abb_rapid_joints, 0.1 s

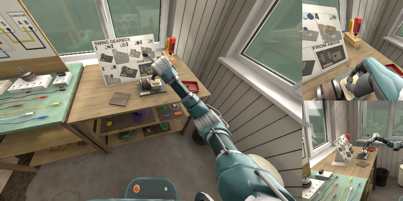R joints 55 15 -43 90 16 -88 85, 688 -17 855, 27 38 -89, 81 -58 0, 8, tips 17 30 124, 18 60 126, 6 45 62, -11 43 56, -22 42 51. Torso joints 555. Base. Camera 132 -2 1272, 65 1 -76, 1 -100 0
MoveAbsJ [54.7,15.3,-42.6,89.6,15.5,-88.5,84.6], vmax, fine, tool0;
g_MoveTo 7.6;
Set_thumb [17.3,29.8,124.3];
Set_index [17.7,59.8,125.9];
Set_middle [6.5,45.0,62.4];
Set_ring [-10.5,43.1,55.7];
Set_little [-22.0,41.8,50.8];
Set_torso [554.8];
Set_base [0.0,0.0,0.0];

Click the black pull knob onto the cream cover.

MoveAbsJ [54.8,15.2,-42.5,89.6,15.6,-88.4,84.5], vmax, fine, tool0;
g_MoveTo 8.6;
Set_thumb [17.3,29.7,124.0];
Set_index [15.7,61.3,125.4];
Set_middle [6.4,45.1,62.3];
Set_ring [-10.8,43.4,55.3];
Set_little [-21.4,40.9,51.8];
